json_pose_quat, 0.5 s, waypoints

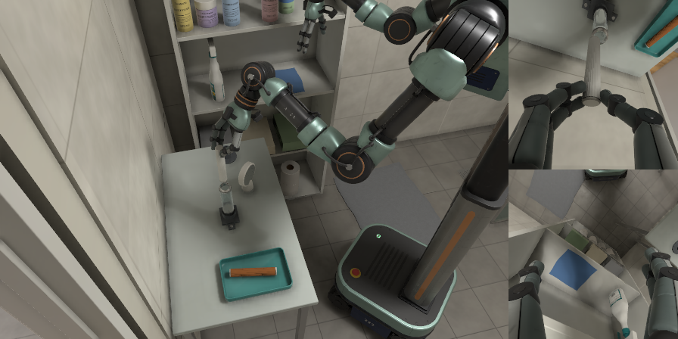R 604 -141 332, 0 0 -100, 0 100 0, 126, tips 0 -75 146, 12 74 147, -12 74 147. L 530 470 310, 23 49 -84, -92 39 -2, 16, tips 0 16 145, 12 -17 146, -12 -17 146. Base. Camera -27 1001 1069, 43 -51 -74, -80 -60 -4
{"right": {"position": [0.604, -0.141, 0.332], "rotation": [0.001, 0.000, -1.000, 0.001], "gripper": 0.126, "thumb": [0.000, -0.075, 0.146], "index": [0.012, 0.074, 0.147], "middle": [-0.012, 0.074, 0.147]}, "left": {"position": [0.530, 0.470, 0.310], "rotation": [0.239, -0.531, 0.800, 0.147], "gripper": 0.016, "thumb": [0.000, 0.016, 0.145], "index": [0.012, -0.017, 0.146], "middle": [-0.012, -0.017, 0.146]}, "base": [0.000, 0.000, 0.000]}

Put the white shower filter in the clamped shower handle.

{"right": {"position": [0.605, -0.141, 0.332], "rotation": [0.001, 0.000, -1.000, 0.000]}, "left": {"position": [0.523, 0.477, 0.306], "rotation": [0.233, -0.555, 0.783, 0.154], "gripper": 0.001, "thumb": [0.000, 0.003, 0.140], "index": [0.012, -0.007, 0.143], "middle": [-0.012, -0.006, 0.142]}}
